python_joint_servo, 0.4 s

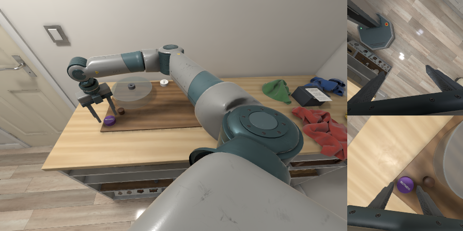R joints 82 35 -85 92 -96 91 69, 651 -189 59, -1 0 -100, -21 -98 0, 70. L joints 0 115 14 130 118 -83 41, 379 424 272, 0 0 -100, 0 100 0, 128. Torso joints 730. Base. Head -51 49. Camera 105 -59 573, 42 -51 -75, -77 -64 0
right.servo_j([1.440, 0.602, -1.489, 1.605, -1.676, 1.581, 1.207])
right.gripper.move(0.070)
left.servo_j([-0.008, 2.012, 0.241, 2.264, 2.053, -1.456, 0.723])
left.gripper.move(0.128)
torso.move(0.730)
base.move(0.000, 0.000, 0.000)
head.move(-0.881, 0.848)

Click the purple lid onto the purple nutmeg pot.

right.servo_j([1.396, 0.601, -1.505, 1.594, -1.713, 1.541, 1.199])
